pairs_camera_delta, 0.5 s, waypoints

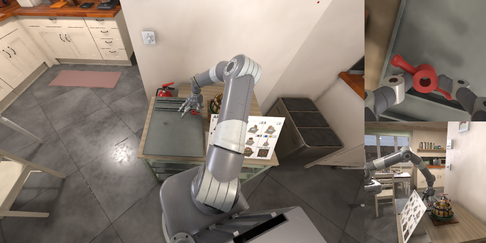R 88 -81 1095, -2 59 81, -97 20 -16, 32, tips 0 -29 175, 30 100 174, 0 26 177, -30 108 170. Base. Camera 907, 0 -58 -81

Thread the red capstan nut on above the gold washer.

position x=+60 y=-66 z=-76 rotation rx=+0.3 ry=+23.8 rz=+33.3 grip=-14 thumb thumb_x=+0 thumb_y=+18 thumb_z=-6 index index_x=+0 index_y=-4 index_z=+1 middle middle_x=+0 middle_y=-27 middle_z=-10 ring ring_x=+0 ring_y=+0 ring_z=-1 | base forward=+0 left=+0 turn_left=+0.0
